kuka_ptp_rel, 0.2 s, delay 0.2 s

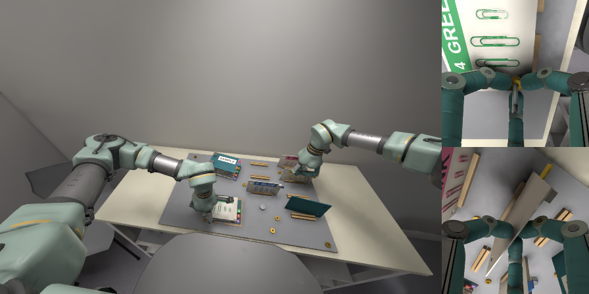R joints 93 40 -112 80 -109 81 17, 581 -286 89, 6 0 -100, -100 0 -6, 7, tips 0 -12 133, 9 5 133, -10 6 133. L joints 78 31 -103 124 -139 96 -84, 368 108 41, 0 1 -100, -87 -50 -1, 13, tips 0 15 132, 12 -6 133, -13 -7 132. Torso joints 366. Base. Camera 110 11 628, 74 11 -67, 15 -99 0

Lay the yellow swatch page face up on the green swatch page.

R: PTP_REL {A1 -0.04, A2 -0.04, A3 0.01, A4 -0.08, A5 0.01, A6 -0.02, A7 -0.02}
R: GRIP(0.0)
R: SET_thumb({thumb_x 0.0, thumb_y 6.4, thumb_z -5.2})
R: SET_index({index_x -6.7, index_y -4.0, index_z -8.0})
R: SET_middle({middle_x 6.9, middle_y -3.3, middle_z -7.7})
L: PTP_REL {A1 -2.39, A2 5.09, A3 6.11, A4 1.44, A5 3.54, A6 -4.19, A7 -2.28}
L: GRIP(21.3)
L: SET_thumb({thumb_x 0.0, thumb_y 2.2, thumb_z 0.1})
L: SET_index({index_x 1.7, index_y -1.2, index_z -0.1})
L: SET_middle({middle_x -0.8, middle_y -1.2, middle_z -0.1})
